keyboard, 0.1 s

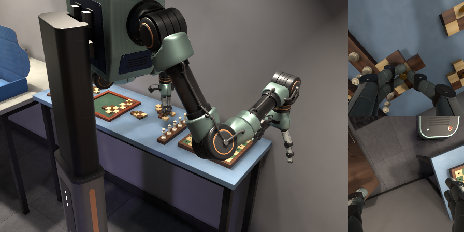R 353 684 1004, 0 100 0, -57 0 82, 126, tips 0 -75 146, 12 74 147, -12 74 147. L -22 836 1534, 1 100 0, -27 0 96, 1, tips 0 9 146, 12 -8 147, -12 -10 147. Base. Camera 919, 1 49 87, 100 -3 0

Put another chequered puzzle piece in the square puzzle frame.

L> a12 r3 w9 q6 x1
